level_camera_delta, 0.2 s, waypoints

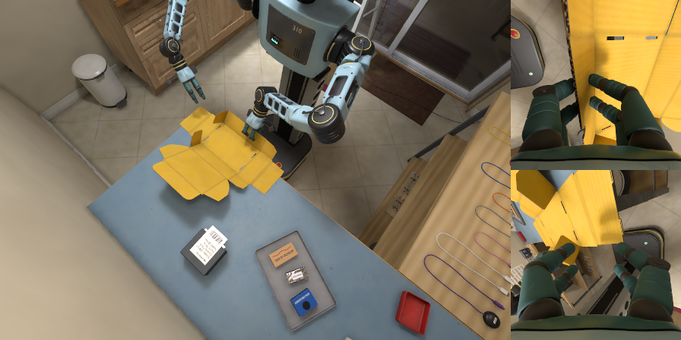R -231 887 717, 42 75 -50, -33 65 69, 55, tips 18 -36 131, 19 36 131, -19 36 131, -19 -36 131. L 7 931 538, -27 91 -30, -60 -41 -69, 0, tips 19 -4 126, 19 -16 128, -19 -16 128, -19 -4 126. Base. Camera 963, 3 93 38, 100 -3 0

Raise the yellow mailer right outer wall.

R499500521476467498499t500500501i500500500m500500500r500501501 L500500500500499500500t500486491i500532480m500531481r500474478 B499500500
